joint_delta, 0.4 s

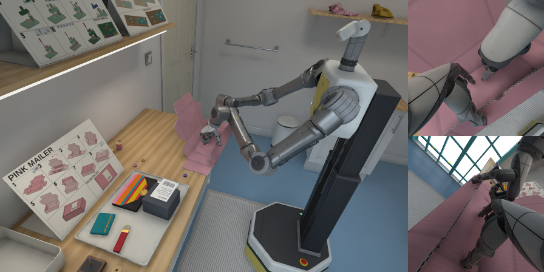R joints 38 28 -46 95 58 -62 -37, 636 -48 14, 20 -3 -98, 8 100 -1, 74, tips 9 -10 133, 17 114 133, 7 47 81, -10 44 71. L joints 33 15 -37 98 25 -94 44, 604 57 40, -32 -6 -94, -94 15 31, 57, tips 10 -1 134, 16 -101 135, 7 -47 80, -11 -44 71. Torso joints 819. Base. Camera 378 1204 851, 20 -81 -55, -96 -28 7

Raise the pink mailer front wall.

R504498492493501491498499t500499500i507502499m500500500r500500500 L510496499470507511491483t502490501i500500500m500500500r500500499 B500500500
